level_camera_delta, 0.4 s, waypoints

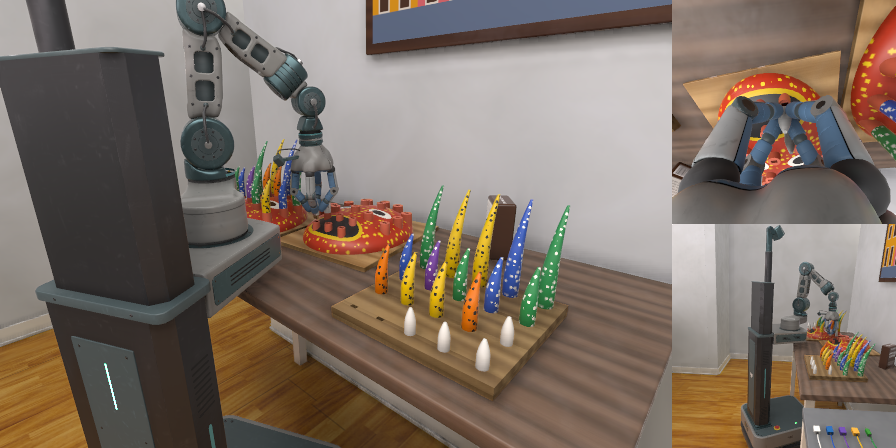R -62 286 1013, 2 100 2, 12 -3 99, 12, tips 0 -15 157, 16 0 157, 0 17 157, -15 0 157. Base. Camera 1203, -1 32 95, 100 3 0

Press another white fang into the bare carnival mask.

R500514500500500500488t500514493i476499486m502477486r521500487 B500500500
